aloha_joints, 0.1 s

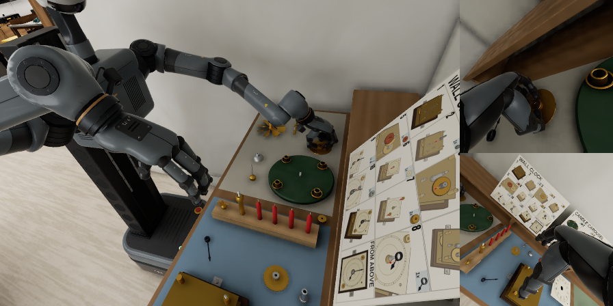R joints 48 114 -25 124 99 -67 39, 512 -343 334, 0 0 -100, 100 0 0, 96, tips 17 -13 122, 29 106 124, 6 107 125, -18 107 121. L joints 64 32 -68 61 38 -63 73, 765 163 2, 0 -1 -100, -93 -36 0, 11, tips 17 -26 107, 25 -63 109, 6 -44 75, -13 -40 67. Torso joints 561. Base. Camera 733 -572 629, -31 68 -66, 94 30 -14
[1.112, 0.562, -1.186, 1.068, 0.669, -1.101, 1.279, 0.11, 0.017, -0.026, 0.107, 0.025, -0.063, 0.109, 0.006, -0.044, 0.075, -0.013, -0.040, 0.067, 0.835, 1.983, -0.430, 2.163, 1.735, -1.172, 0.680, 1.00, 0.017, -0.013, 0.122, 0.029, 0.106, 0.124, 0.006, 0.107, 0.125, -0.018, 0.107, 0.121, 0.561, 0.000, 0.000, 0.000]

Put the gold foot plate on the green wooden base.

[1.112, 0.562, -1.187, 1.067, 0.669, -1.100, 1.279, 0.11, 0.017, -0.026, 0.107, 0.025, -0.062, 0.108, 0.006, -0.044, 0.074, -0.013, -0.040, 0.066, 0.835, 1.981, -0.429, 2.162, 1.734, -1.173, 0.680, 1.00, 0.017, -0.013, 0.122, 0.029, 0.106, 0.124, 0.006, 0.107, 0.125, -0.018, 0.107, 0.121, 0.561, 0.000, 0.000, 0.000]
